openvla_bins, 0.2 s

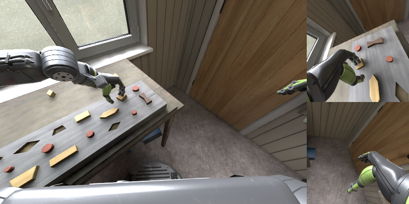R 459 9 332, 0 62 78, 12 -78 62, 96, tips 15 -12 123, 21 106 124, 4 106 125, -13 107 122, -28 104 102. L -163 -22 453, -1 67 74, -48 64 -59, 40, tips 15 -19 124, 24 -74 125, 6 -75 125, -10 -41 65, -21 -39 59. Base. Head -2 51. Camera 425, 0 -63 -78

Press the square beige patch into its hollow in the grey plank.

128 129 127 128 128 128 255 128 128 128 128 128 128 128 128 128 128 128 128 128 128 128 128 134 136 128 128 128 110 128 128 128 128 128 128 128 128 128 128 128 129 128 128 129 128 128 128 128 128
